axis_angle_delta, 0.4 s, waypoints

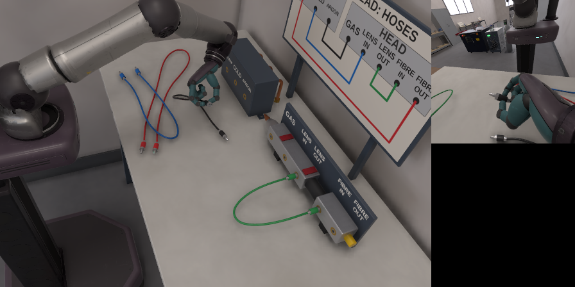R 525 1 137, 2 -72 -70, -100 -3 0, 3, tips 17 34 106, 18 59 108, 7 45 62, -10 43 55, -22 42 51. Base. Camera 190 -749 874, 31 60 -74, 93 -36 9

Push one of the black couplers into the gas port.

position: 2.2 -4.4 3.1; rotation: 0.00 0.00 1.00 18.8; gripper: 0.0; thumb: 0.3 1.7 -0.9; index: 0.3 -1.6 -1.0; middle: 0.0 0.0 0.1; ring: 0.1 -0.1 0.1; little: 0.0 0.0 0.0
base: 0.0 0.0 0.0
